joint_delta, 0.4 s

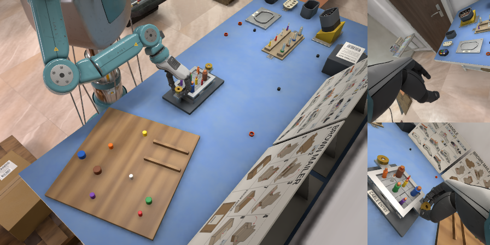R joints 22 47 -45 122 12 -83 69, 414 -245 78, -1 1 -100, 97 -26 -1, 19, tips 15 28 124, 24 62 125, 6 62 125. L joints 71 101 -76 123 56 -62 64, 378 498 247, 0 0 -100, -87 -50 0, 26, tips 15 -18 124, 15 -75 125, 7 -43 74. Torso joints 424. Base. Camera 592 -1006 858, -13 62 -78, 98 21 0

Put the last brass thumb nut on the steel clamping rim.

R491480499485474486525485t501512497i499494498m500495498 L500499500499500500500500 B500500500
